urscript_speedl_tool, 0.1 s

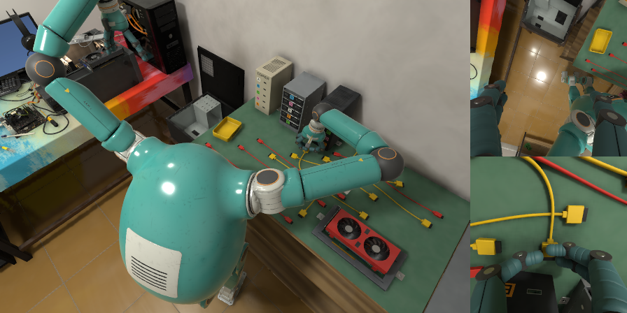R 272 907 741, -5 99 11, -90 -9 43, 10, tips 0 -16 130, 12 4 127, -12 17 134. L -401 502 867, 0 100 0, 91 0 -41, 126, tips 0 75 145, 12 -74 147, -12 -74 147. Base. Camera 1722, -3 79 62, 100 4 0

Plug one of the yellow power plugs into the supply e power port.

speedl(in_tool([0.000, 0.000, 0.014, 0.00, 0.00, 0.00]), a=5) # right
rq_move(254) # right
set_thumb([0.000, -0.035, 0.020]) # right
set_index([0.000, 0.000, 0.000]) # right
set_middle([0.000, 0.055, 0.035]) # right
speedl(in_tool([0.000, 0.000, 0.000, 0.00, 0.00, 0.00]), a=5) # left
rq_move(0) # left
set_thumb([0.000, 0.000, 0.000]) # left
set_index([0.000, 0.000, 0.000]) # left
set_middle([0.000, 0.000, 0.000]) # left
set_base([0.000, 0.000, 0.00])
